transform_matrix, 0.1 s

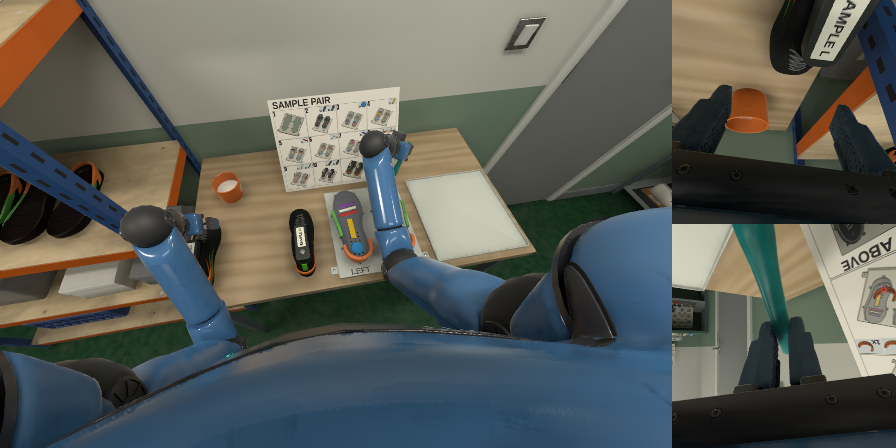R 651 -346 147, 46 -68 -57, 77 62 -13, 15. L 472 309 144, 51 12 -85, -3 99 13, 94. Base. Head -10 60. Camera 96 -11 702, 49 -9 -87, -18 -98 0
right matrix: -0.443 0.772 0.455 0.651 0.381 0.622 -0.685 -0.346 -0.812 -0.130 -0.570 0.147; gripper: 0.015
left matrix: -0.860 -0.026 0.510 0.472 0.042 0.992 0.121 0.309 -0.509 0.126 -0.852 0.144; gripper: 0.094
base: 0.000 0.000 0.000
head: -0.177 1.049

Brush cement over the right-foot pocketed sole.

right matrix: -0.443 0.772 0.456 0.652 0.380 0.623 -0.684 -0.346 -0.812 -0.130 -0.569 0.147; gripper: 0.000
left matrix: -0.860 -0.026 0.510 0.473 0.043 0.992 0.122 0.308 -0.509 0.126 -0.852 0.144
head: -0.179 1.048
